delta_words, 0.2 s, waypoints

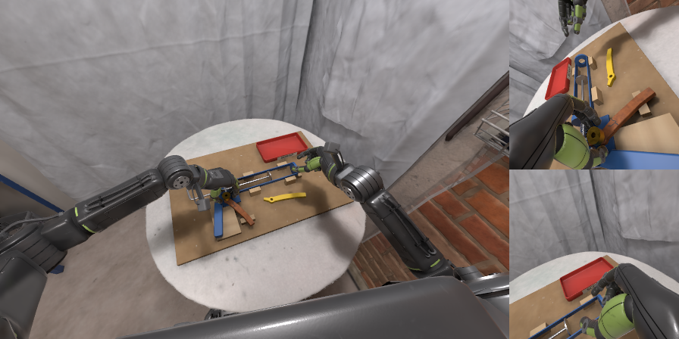R 139 475 398, -67 67 32, 43 0 90, 22, tips 15 21 124, 16 73 125, 7 44 74, -10 40 66, -21 39 60. L -94 563 324, -1 100 0, -82 -1 -57, 32, tips 15 -23 124, 24 -71 125, 6 -70 125, -10 -40 62, -22 -39 56. Base. Head -9 52. Camera 625, 0 79 61, 100 0 0

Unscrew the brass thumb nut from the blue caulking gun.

R right 1 close 1t500500499i500500500m500499500r500500500l500500500 L left 1 up 1 away 1 cw 23 open 1t500500500i500500500m500499500r500500502l501500502 B500500500 E499500
